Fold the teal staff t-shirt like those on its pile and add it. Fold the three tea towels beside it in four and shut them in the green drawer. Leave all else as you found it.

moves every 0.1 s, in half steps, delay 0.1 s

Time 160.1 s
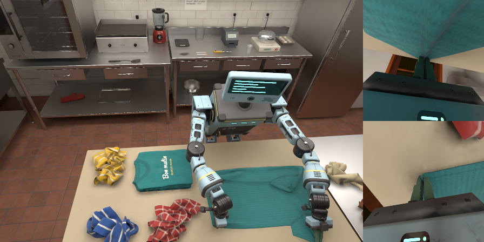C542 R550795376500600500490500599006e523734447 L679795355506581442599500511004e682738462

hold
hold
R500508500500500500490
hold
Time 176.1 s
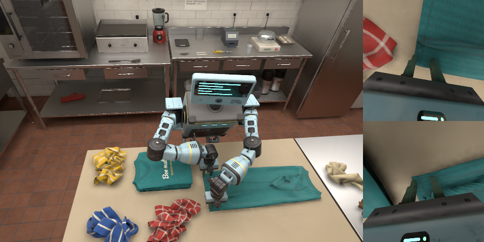C542 R545794452500600500599500511035e471726444 L551795400500600500599500511034e604730456

R500506500500500500494 L500506500500500500494
R503506500 L503506500
R504504501500500500490 L504506498501500499490
R504506501500500500496 L504506498
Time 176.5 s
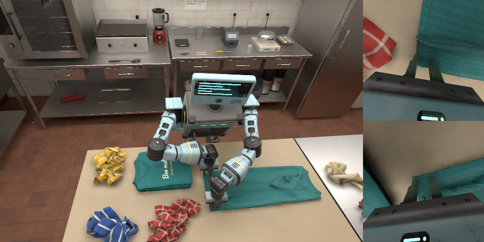C542 R546795452500600499599500511024e471726444 L552795400500600500599500511024e604730456

R503506500501498501497 L504508501500500500497
R503504500 L506506500
R506506500 L506506500
hold
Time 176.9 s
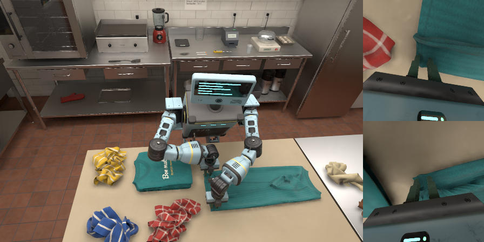C542 R546795452500600500599500511020e472726444 L552795400500600500599500511021e605730456

R501504499501502499497 L503506500501500499496
L503508500
R503506500500500500494 L503508500500500500495
R504506501 L504506501
